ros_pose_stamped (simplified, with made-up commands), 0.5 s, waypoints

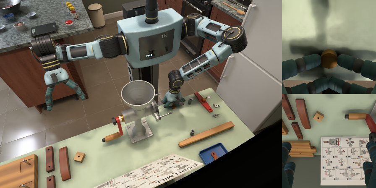R 300 -490 292, 50 0 -87, 0 100 0, 112, tips 19 -66 131, 19 66 131, -19 66 131, -19 -66 131. L 306 15 -6, 0 0 -100, 0 -100 0, 18, tips 19 17 108, 19 -17 109, -19 -6 108, -19 6 108. Base. Camera 835 -348 832, -62 21 -76, 37 93 -5
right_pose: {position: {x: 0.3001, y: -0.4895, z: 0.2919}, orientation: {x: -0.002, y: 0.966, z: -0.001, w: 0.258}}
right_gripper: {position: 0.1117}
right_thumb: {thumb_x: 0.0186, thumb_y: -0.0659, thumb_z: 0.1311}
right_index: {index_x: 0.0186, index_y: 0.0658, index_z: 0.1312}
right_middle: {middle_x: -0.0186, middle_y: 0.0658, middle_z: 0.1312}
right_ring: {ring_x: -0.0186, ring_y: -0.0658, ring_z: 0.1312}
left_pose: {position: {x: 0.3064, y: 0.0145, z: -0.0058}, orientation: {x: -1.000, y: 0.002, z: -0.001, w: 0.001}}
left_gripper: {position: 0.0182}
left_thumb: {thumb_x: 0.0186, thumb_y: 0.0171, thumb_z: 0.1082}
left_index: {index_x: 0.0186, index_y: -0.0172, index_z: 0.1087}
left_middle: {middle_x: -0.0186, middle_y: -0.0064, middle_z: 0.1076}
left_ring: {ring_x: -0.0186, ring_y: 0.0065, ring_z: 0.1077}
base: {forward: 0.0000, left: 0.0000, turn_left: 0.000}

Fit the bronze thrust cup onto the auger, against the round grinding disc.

right_pose: {position: {x: 0.3001, y: -0.4894, z: 0.2920}, orientation: {x: -0.001, y: 0.966, z: -0.001, w: 0.258}}
right_thumb: {thumb_x: 0.0186, thumb_y: -0.0658, thumb_z: 0.1312}
right_index: {index_x: 0.0186, index_y: 0.0657, index_z: 0.1312}
right_middle: {middle_x: -0.0186, middle_y: 0.0657, middle_z: 0.1312}
right_ring: {ring_x: -0.0186, ring_y: -0.0657, ring_z: 0.1312}
left_pose: {position: {x: 0.3249, y: -0.0061, z: 0.0954}, orientation: {x: -0.974, y: 0.002, z: 0.004, w: -0.228}}
left_gripper: {position: 0.0033}
left_thumb: {thumb_x: 0.0186, thumb_y: 0.0152, thumb_z: 0.1072}
left_index: {index_x: 0.0186, index_y: -0.0139, index_z: 0.1071}
left_middle: {middle_x: -0.0186, middle_y: -0.0041, middle_z: 0.1062}
left_ring: {ring_x: -0.0186, ring_y: 0.0048, ring_z: 0.1063}
base: {forward: 0.0000, left: 0.0001, turn_left: 0.000}
